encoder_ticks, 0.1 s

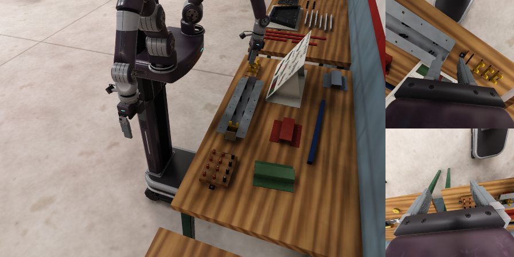R joints 82 30 -7 122 0 35 -82, 113 -544 1168, 0 -1 -100, 0 100 -1, 94. L joints 19 27 33 98 14 33 -11, 378 264 1057, -12 -18 -98, -35 93 -12, 38. Torso joints 899. Base. Camera 601 -1171 1855, -28 68 -68, 93 36 -2
2977,2385,1971,3435,2051,2444,1116,94,2260,2358,2421,3158,2204,2423,1928,38,899,0,0,2048

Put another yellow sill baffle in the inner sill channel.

2977,2385,1971,3435,2051,2443,1117,94,2318,2358,2420,3148,2117,2397,1863,34,899,0,0,2048
